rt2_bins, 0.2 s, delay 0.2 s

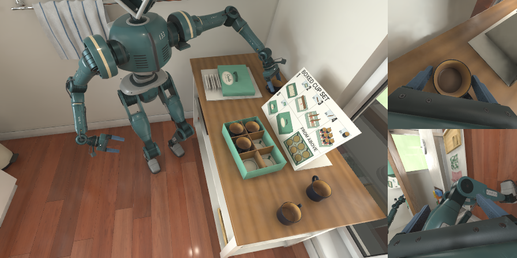R 105 -315 608, 40 77 -50, -17 -47 -86, 110. L 431 652 827, 60 15 -79, 23 -97 0, 91. Base. Camera 918 -335 1616, -50 36 -78, 58 81 0

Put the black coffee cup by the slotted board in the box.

0 128 128 128 128 128 128 0 128 127 143 126 135 101 35 128 128 128
